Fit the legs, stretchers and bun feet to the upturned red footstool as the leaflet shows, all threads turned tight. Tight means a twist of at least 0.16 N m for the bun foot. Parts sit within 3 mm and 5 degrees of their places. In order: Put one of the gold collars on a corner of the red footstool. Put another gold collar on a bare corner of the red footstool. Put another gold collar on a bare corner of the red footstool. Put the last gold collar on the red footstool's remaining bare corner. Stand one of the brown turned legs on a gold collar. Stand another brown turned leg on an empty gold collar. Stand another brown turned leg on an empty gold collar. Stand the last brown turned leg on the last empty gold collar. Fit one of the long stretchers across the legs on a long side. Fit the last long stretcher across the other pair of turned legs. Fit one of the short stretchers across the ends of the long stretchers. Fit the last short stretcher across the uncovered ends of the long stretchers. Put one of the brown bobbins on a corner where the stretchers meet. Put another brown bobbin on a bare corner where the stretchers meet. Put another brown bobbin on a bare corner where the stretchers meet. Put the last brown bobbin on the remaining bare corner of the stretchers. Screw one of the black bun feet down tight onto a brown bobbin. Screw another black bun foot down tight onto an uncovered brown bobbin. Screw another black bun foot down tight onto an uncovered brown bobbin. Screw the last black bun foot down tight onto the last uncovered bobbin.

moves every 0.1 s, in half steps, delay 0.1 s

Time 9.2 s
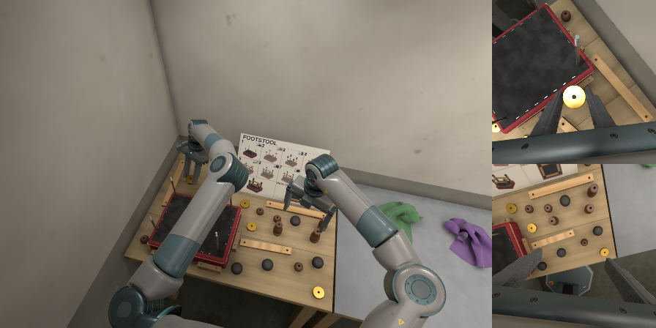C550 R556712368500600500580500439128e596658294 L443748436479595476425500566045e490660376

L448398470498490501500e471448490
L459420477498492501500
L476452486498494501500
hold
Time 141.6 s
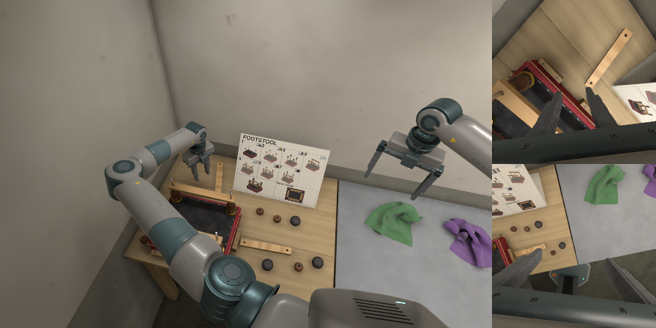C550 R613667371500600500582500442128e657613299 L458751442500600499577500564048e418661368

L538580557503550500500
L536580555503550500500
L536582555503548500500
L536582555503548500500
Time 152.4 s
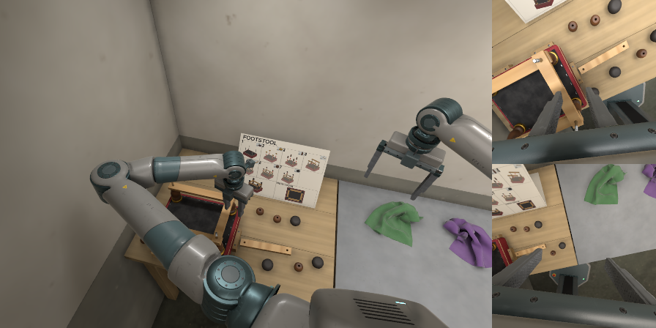C550 R613667371500600500582500442128e656613299 L497729384500600500583500444048e414657364

L558578487502548499500
L556580486502548499500
L556580486502548499500
L554580485500548500500
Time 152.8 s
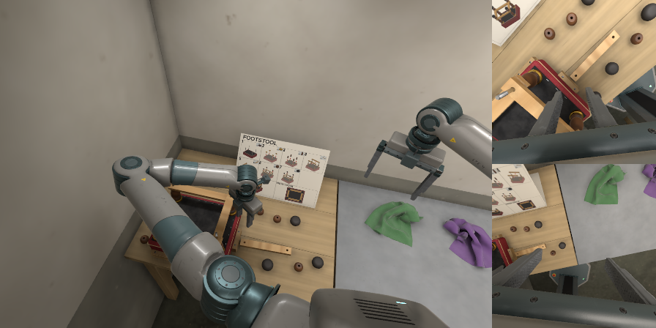C550 R613667371500600500582500442128e656613299 L506743382500600500563500423048e423661373

L556578484500548500500
L557580485502548499500
L557580485502548499500e568544538
L556580484502548499500
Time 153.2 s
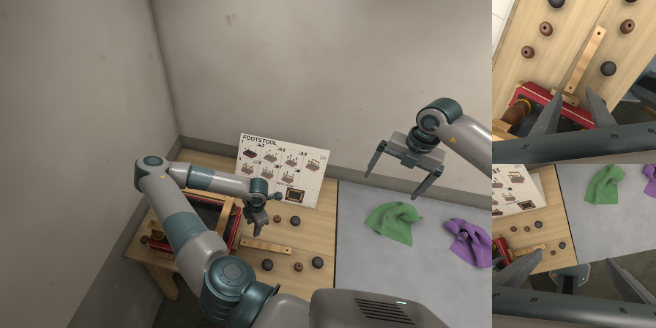C550 R613667371500600500582500442128e656613299 L516758380499600500539500408048e434669380

L556578484502548499500
L556580484500548500500
L556580484500548500500
L556578486502548499500
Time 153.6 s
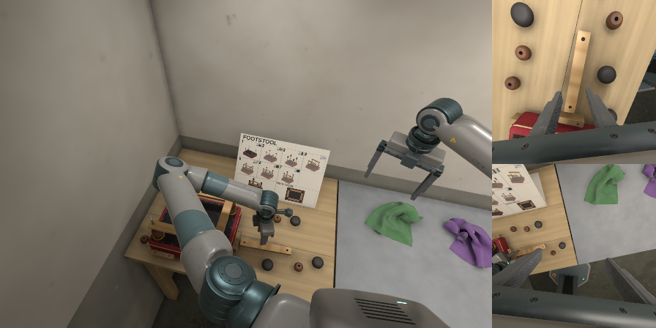C550 R613667371500600500582500442128e656613299 L525772377499600500511500401048e446677386

L546566487502540499500
L537550489500532497500
L522528493
L511512494
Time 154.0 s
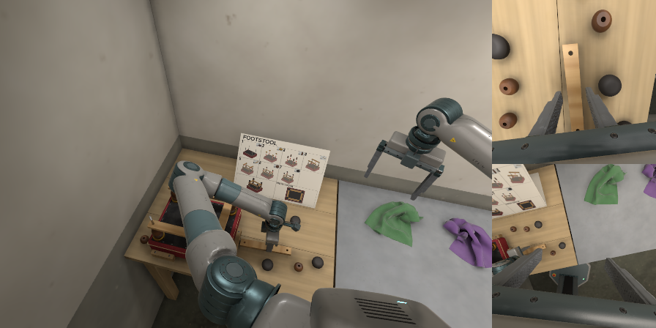C550 R613667371500600500582500442128e656613299 L534784376500600500486500401048e456685388

L503502498500502500500
Le508496504
hold
hold
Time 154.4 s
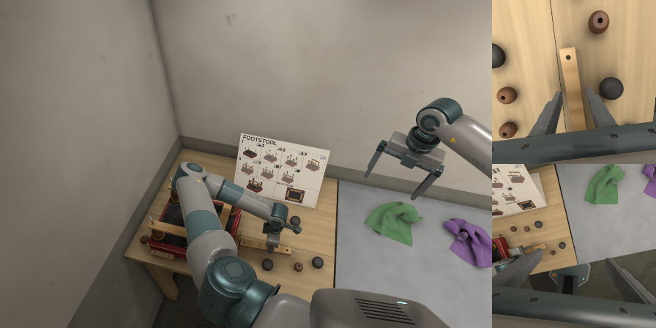C550 R613667371500600500582500442128e656613299 L535786375500600500482500402048e458686388

hold
L500510497
L499522498
L498530497
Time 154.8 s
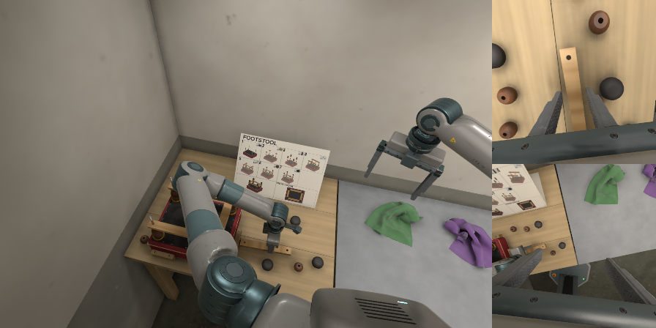C550 R613667371500600500582500442128e656613299 L535787375500600500482500402048e458686389

L500530497
L500522497
L500510497
hold
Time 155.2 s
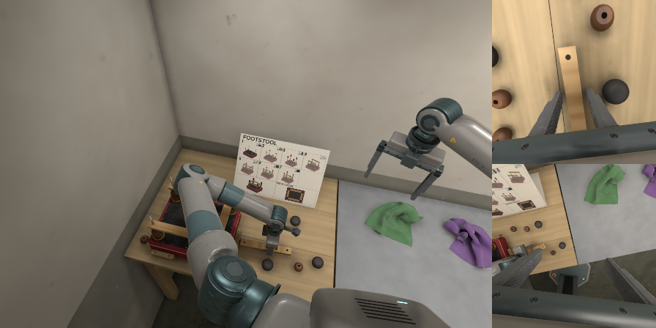C550 R613667371500600500582500442128e656613299 L535792375500600499482499402048e459689388

L500498497502502499460
L500498497502502499460
L500498497500500500469
hold
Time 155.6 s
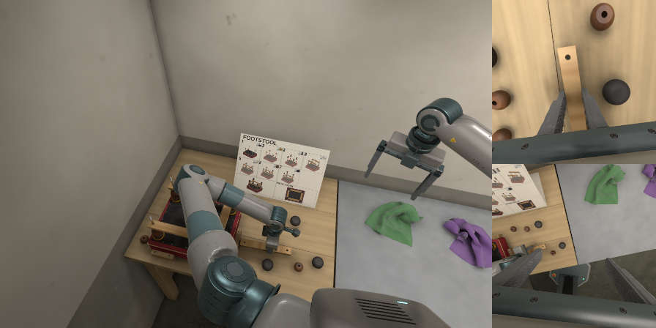C550 R613667371500600500582500442128e656613299 L535792375500600500481500402031e459689388

hold
hold
L500476497
L500448497
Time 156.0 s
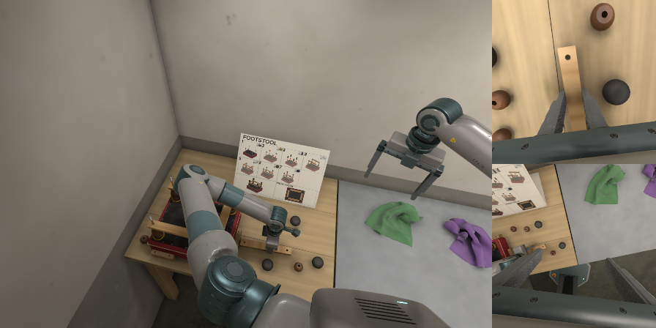C550 R613667371500600500582500442128e656613299 L535792375500600500482500402031e459689388

L499410498
L499384498e483442511
L499368498e482434512
L498362497e482436509
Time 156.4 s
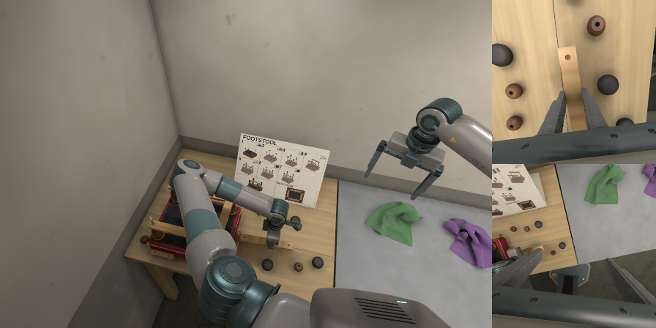C550 R613667371500600500582500442128e656613299 L535777376501600500482500402031e456683389

L496362498501498502500e481434508
L493360498
L490362500500496503500
L487360500498494501500
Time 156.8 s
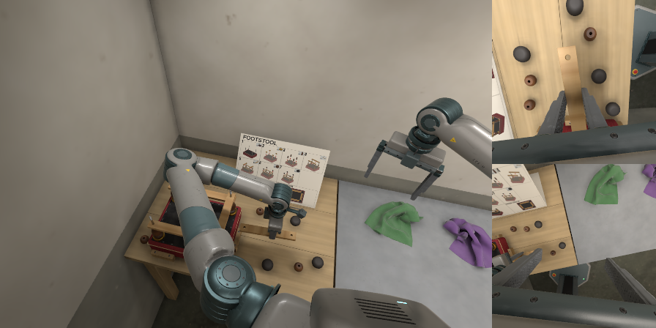C550 R613667371500600500582500442128e656613299 L534754376501600501483501402031e452671390

L483362501498492501500
L477366503498490501500
L458380508498482501500
L437400514500474500500e435452467
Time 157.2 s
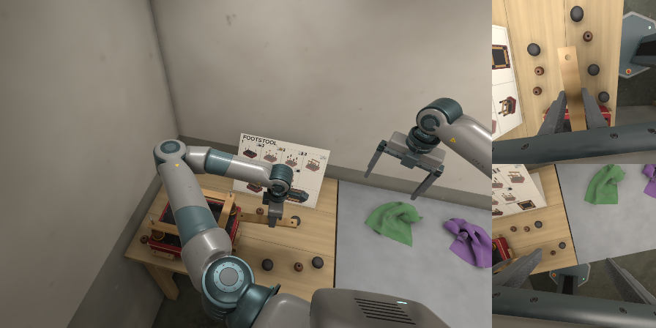C550 R613667371500600500582500442128e656613299 L531730377501600500488500401031e447661389

L415438522500464500500
L399472524500458500500
L390496526498454501500
L387506528500454503500
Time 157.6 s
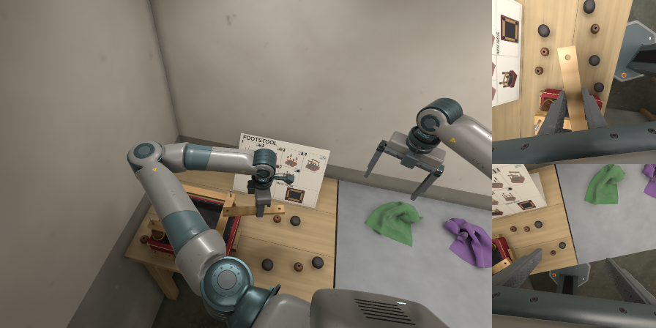C550 R613667371500600500582500442128e656613299 L516721381501600500509500400031e433655381

L387508528501454502500
L387508528501454502500
L387506528501452502500
L387508528501452502500
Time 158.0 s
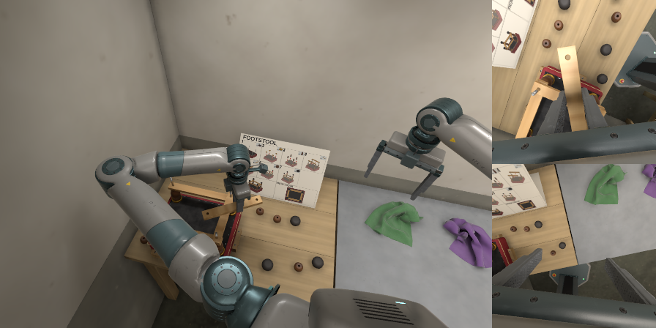C550 R613667371500600500582500442128e656613299 L497722386501600500536500407031e416655366

L387508528501452502500
L386508530501454502500
L386506530501454502500
L387506528501452502500e458496431
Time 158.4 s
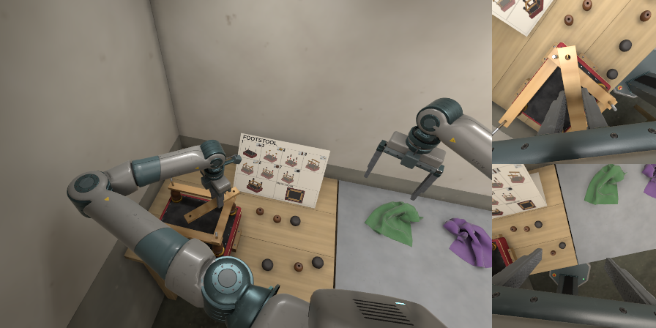C550 R613667371500600500582500442128e656613299 L477724392500600500561499421031e404654351

L387506528501452502500e466500438
L387508528500452500500e471500441
L386508527500454500500e474496444
L386508527501454502500e478500453
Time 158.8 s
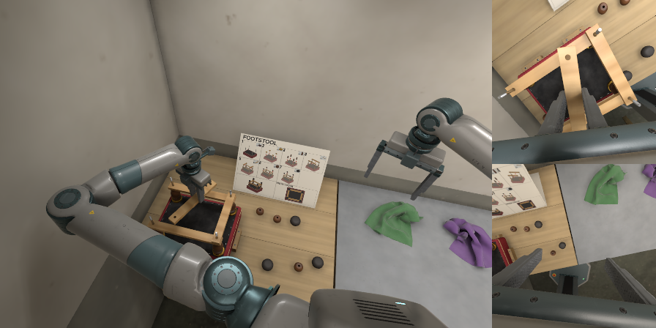C550 R613667371500600500582500442128e656613299 L458726397501600499581499441031e397653339

L386506527501454502500
L390506529501454502500
L403506523501460502500
L427504517501470502500
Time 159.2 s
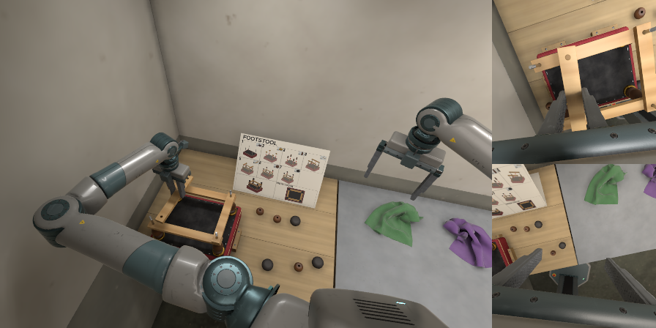C550 R613667371500600500582500442128e657613299 L438728403501600500594499465031e394653331

L456500509501482502500
hold
hold
hold
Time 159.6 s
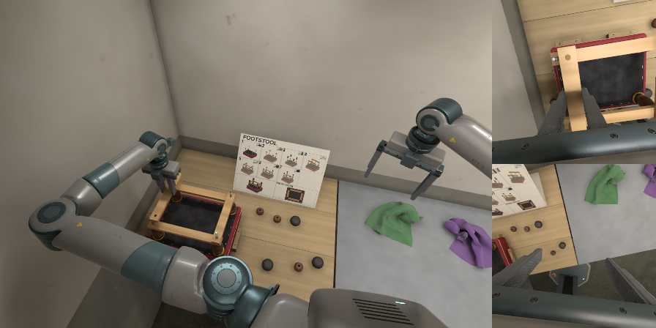C550 R613667371500600500582500442128e657613299 L431728405500600500597500475031e393652328

hold
hold
L481498502
L464498506
L459498507500498500500
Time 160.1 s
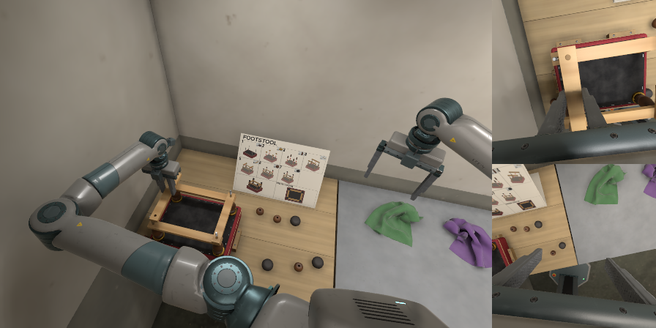C550 R613667371500600500582500442128e657613299 L430728405500600500597500475031e393652328

L468498505e499508498
L481500502e500508500
L492502499
L498506497
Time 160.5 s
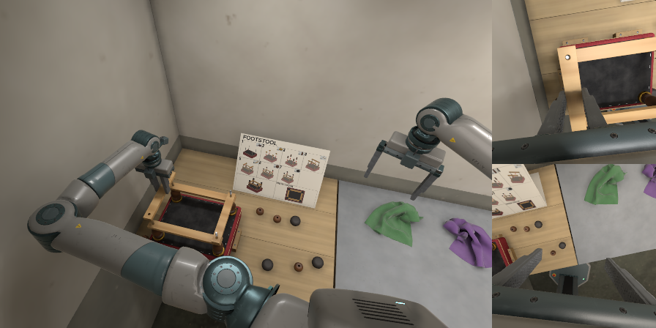C550 R613667371500600500582500442128e657613299 L424729407501600500597499476031e393653327

L502508496
L502510496
L500512497
L500508497
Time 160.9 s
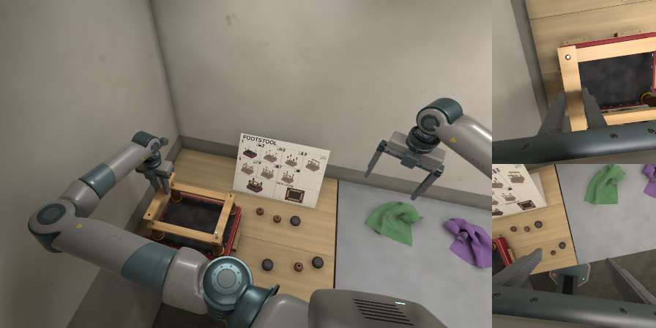C550 R613667371500600500582500442128e657613299 L424730407500600500597500476031e393653327

hold
hold
hold
L500514497
L500530497
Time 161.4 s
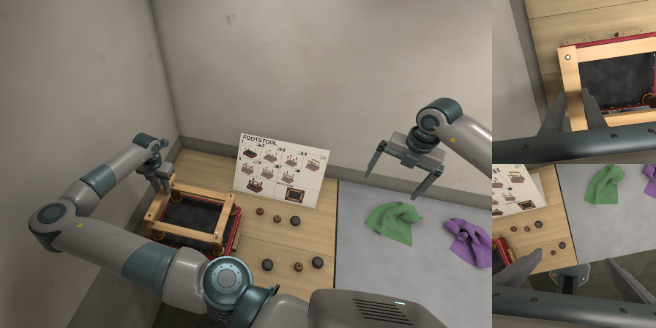C550 R613667371500600500582500442128e656613299 L424732407500600500597500476031e393653328

L500548497
L500554497
L500550497
L500538497501500502514
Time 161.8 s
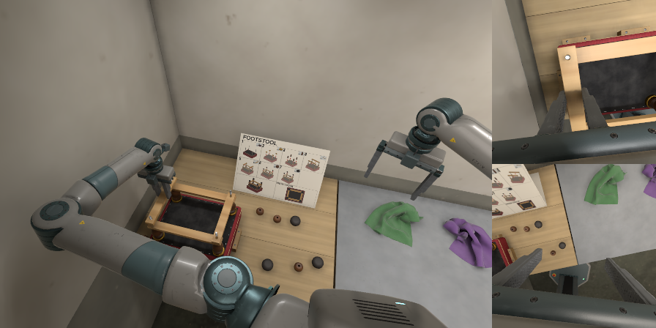C550 R613667371500600500582500442128e656613299 L424739407500600500597500476031e393653329

hold
L501508494
hold
hold
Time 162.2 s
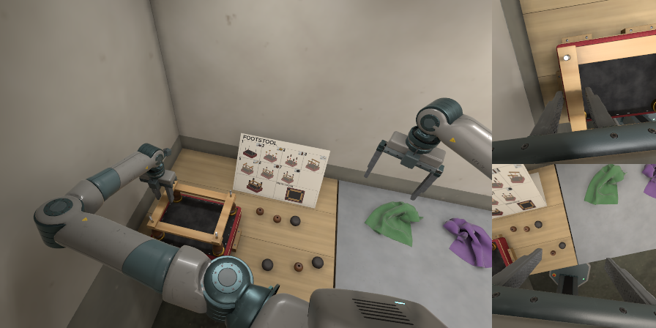C550 R613667371500600500582500442128e657613299 L424744407500600500597500476045e394653330

hold
L500472497e499506498
L500446497500504500500e497504490
L495412494502512499500e494500479
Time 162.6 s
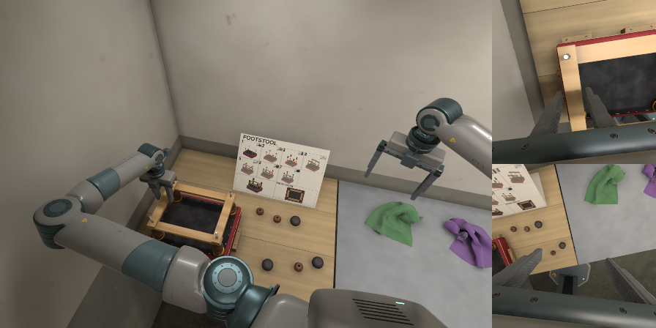C550 R613667371500600500582500442128e657613299 L424742407500600500597500476045e393653330

L490398487500522500500e493498478
L485416484500534500500
L482446481500542500505
L481480479500548500500
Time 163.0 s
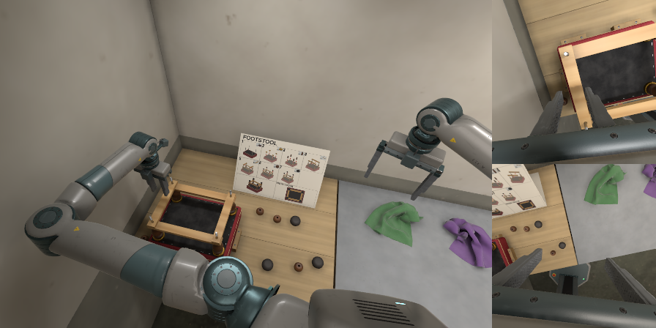C550 R613667371500600500582500442128e657613299 L422728405500600501593500463045e392653325

L480496478500548500500
L478504479498548501500
L480506478498548501500
L480508478500550500500e496504485
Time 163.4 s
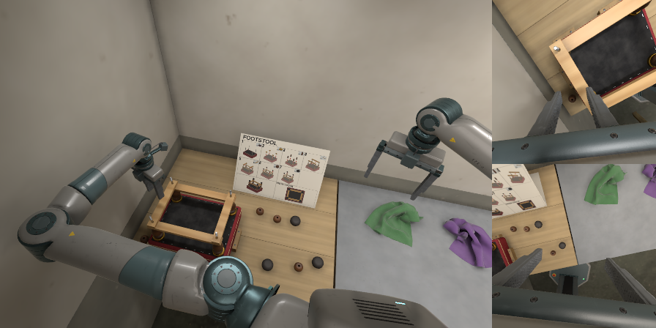C550 R613667371500600500582500442128e656613299 L418727402500600500578500438050e391652321

L479508476500550500500e495506481
L477506477500548500500e495506481
L480506478500548500500
L480508478500548500500
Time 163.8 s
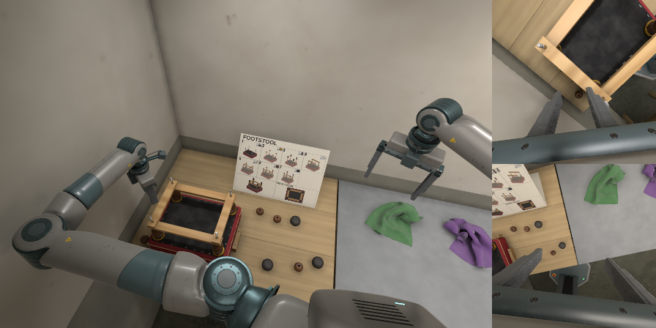C550 R613667371500600500582500442128e656613299 L414729399500600500557500418050e390652317

L480508478500548500500
L480506478500548500500
L480506478500548500500e496504482
L479506476500548500500e496508482
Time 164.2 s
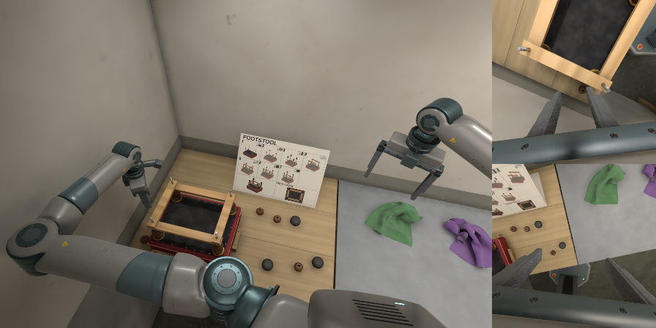C550 R613667371500600500582500442128e656613299 L411730395500600500531500405050e389652314

L478508479500548500500
L478508479500548500500
L478508479500548500500
L480506478500548500500
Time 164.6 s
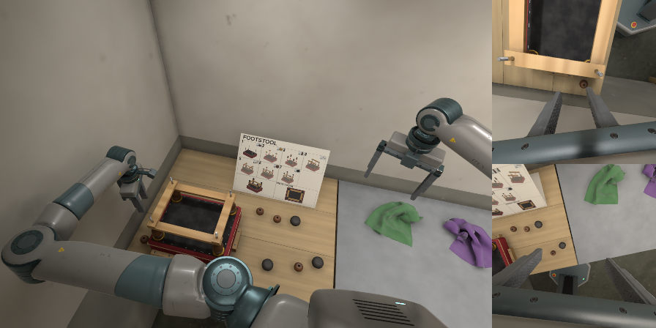C550 R613667371500600500582500442128e657613299 L407732392500600500502500400050e388652310

L480506478500550500500e498502484
L479506476500550500500e498506484
L479508476500548500500
L479508476500548500500
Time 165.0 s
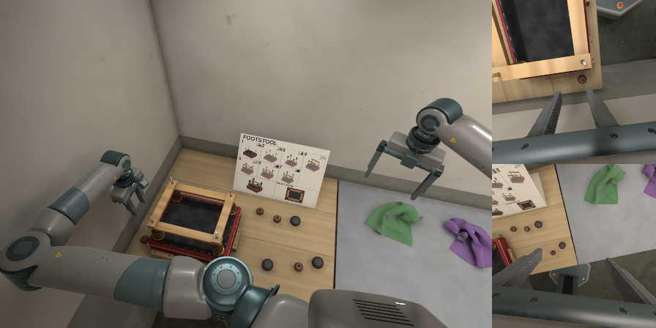C550 R613667371500600500582500442128e657613299 L403734389500600500473500404050e388652306

L478510479501548502500
L478520479501548502500
L480538478500548500500e498512488
L482574481500542500500e497522500
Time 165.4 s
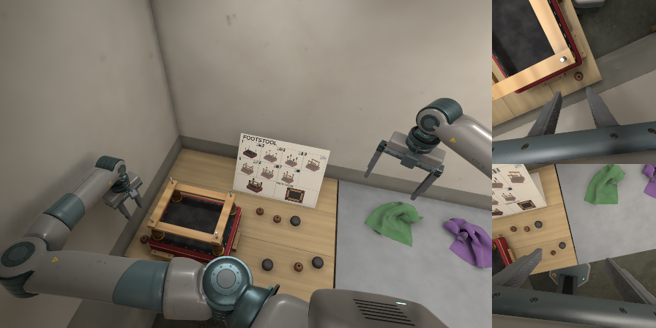C550 R613667371500600500582500442128e657613299 L400737385500600500446500416050e387652303

Re495504504 L486606486500534500500e502532512
Re497502502 L491628489500524500500e503534526
L494636492500516500500e505534535
L497638492501510502500e507540541
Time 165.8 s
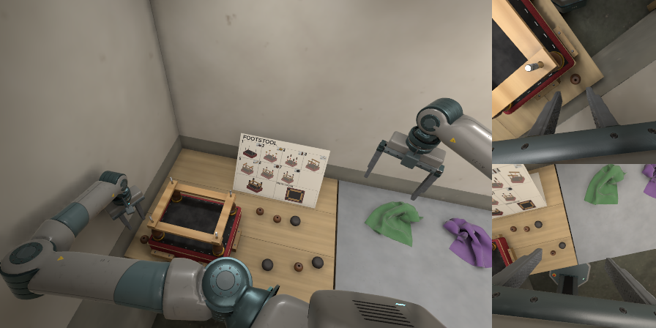C550 R613667371500600500582500442128e656613299 L397755383500600500431500428050e387656304

L498634494501506502500e509540547
L498614494e510536548
L499588496e510530541
L499550496
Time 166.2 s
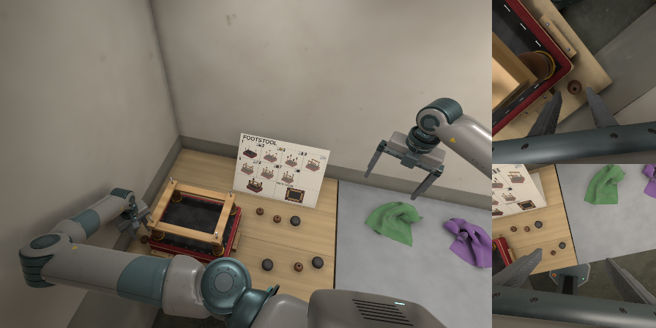C550 R613667371500600500582500442128e656613299 L397778383500600499428500430050e389663311

L500522497
hold
hold
hold
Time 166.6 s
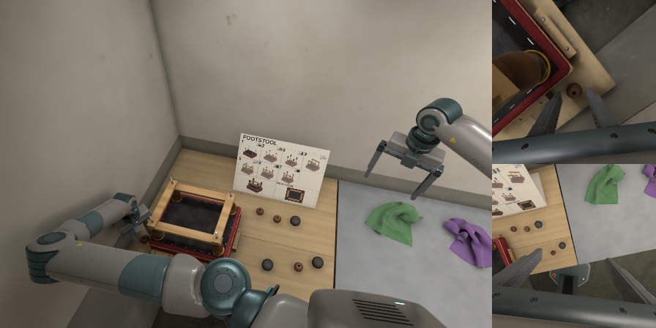C550 R613667371500600500582500442128e657613299 L397783383500600500428500430050e389665314

hold
L500508497
L500518497
L500528497
L500534497
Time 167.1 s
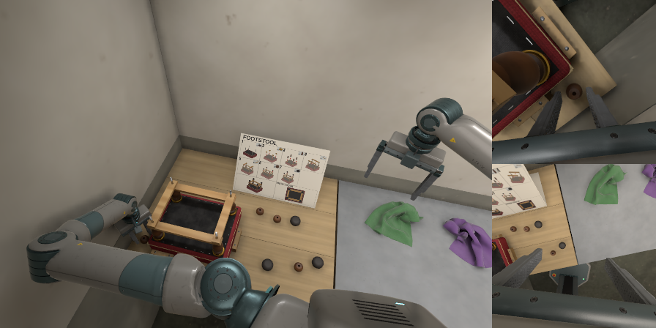C550 R613667371500600500582500442128e656613299 L397784383500600500428500430050e390666314

L500534497
L500530497e507520518
L500518497e504514512
hold
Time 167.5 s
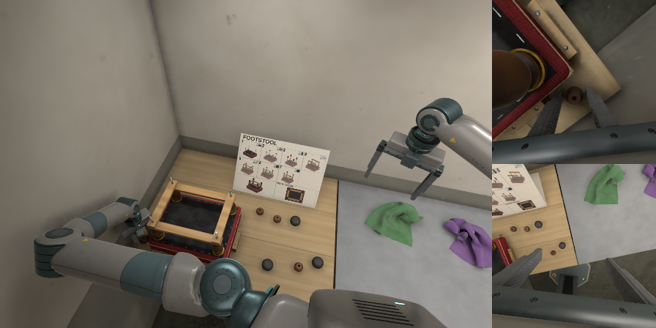C550 R613667371500600500582500442128e656613299 L397790383500600500428500430050e391668318

L500500497
L500498497500500500460
L502498499500500500460
L502498499500500500463
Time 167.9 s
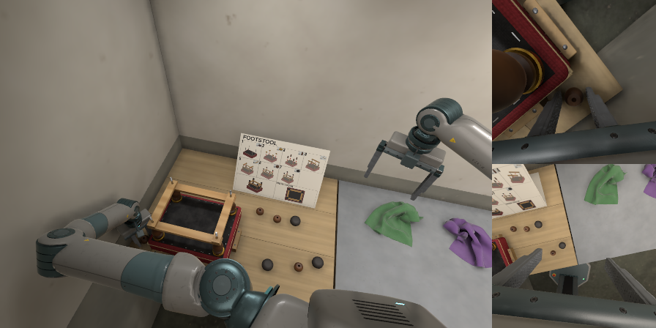C550 R613667371500600500582500442128e657613299 L396791383500600500428500430037e391668318

hold
hold
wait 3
L500476497
L500450497
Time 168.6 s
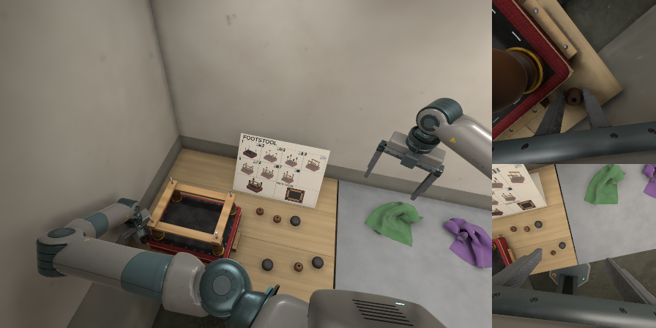C550 R613667371500600500582500442128e656613299 L397791383500600500428500430036e391668318

L502416496e489472460
L502390496e488466456
L505374496e488462453
L506366498e491462456
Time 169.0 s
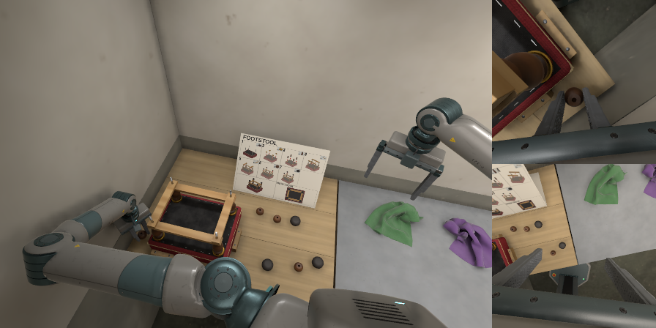C550 R613667371500600500582500442128e657613299 L397777383500600500429500430036e389664312

L510366500e493464462
L514366499e494462467
L524368499e494464474
Re497502502 L534370498e498466481
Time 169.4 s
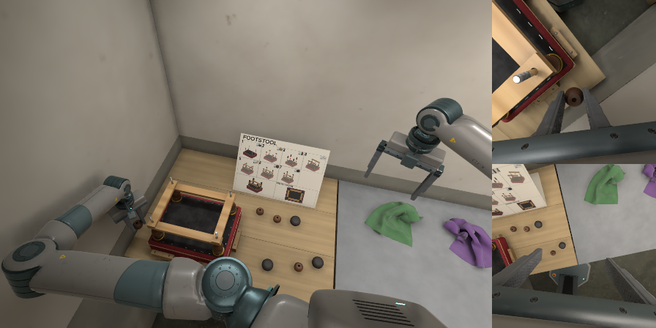C550 R613667371500600500582500442128e657613299 L399755383500600500428500430036e387657304

L550376499e500470490
L562388501e501474504
L560408501e502484512
L550430501e500490510
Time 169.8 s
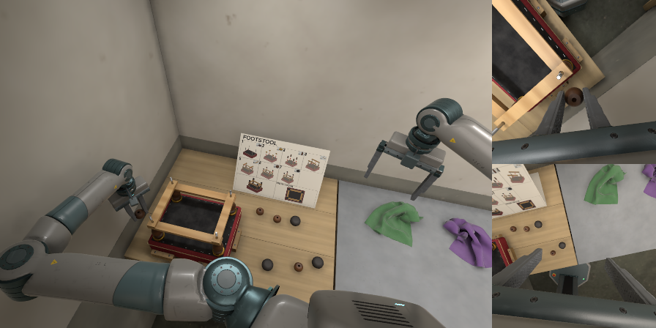C550 R613667371500600500582500442128e656613299 L407734383499600500428500430036e387652301

L530458499e502494512
L514478499e501494507
L506492498
hold
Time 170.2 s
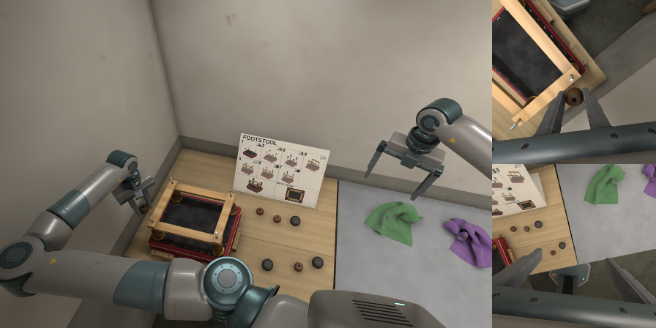C550 R613667371500600500582500442128e656613299 L412727384500600500428500430036e387650302

hold
hold
L515498483
L528498470
L531498465
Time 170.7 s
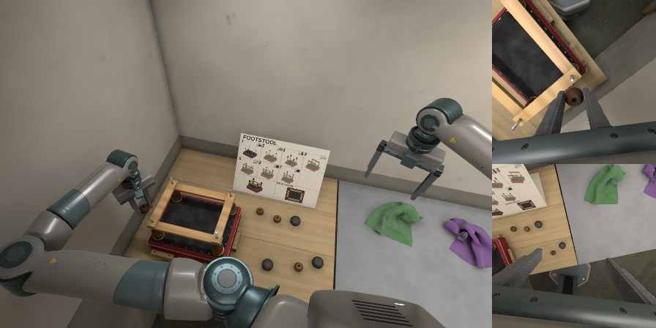C550 R613667371500600500582500442128e656613299 L413727383500600500428500430036e387650302

L526498472
L516500482
L507504489
L502508496
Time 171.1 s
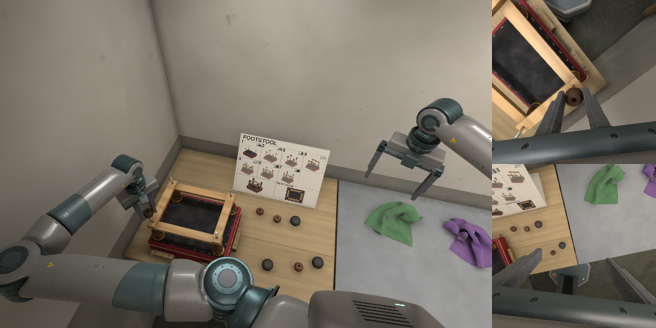C550 R613667371500600500582500442128e656613299 L417727379500600500428500430036e387649300

L500510497
L500512497e498508501
L502512496e498514501
Le498512501
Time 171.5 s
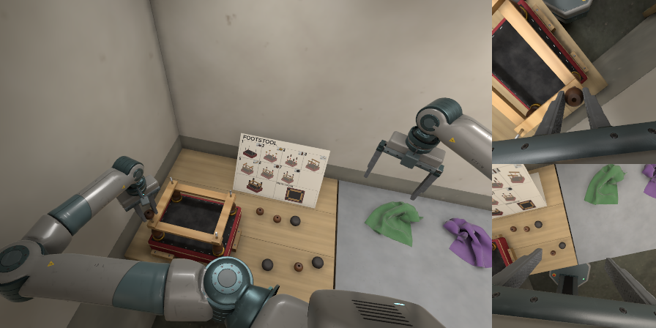C550 R613667371500600500582500442128e656613299 L417730379500600499428500430036e387649300

L500502497
hold
hold
hold
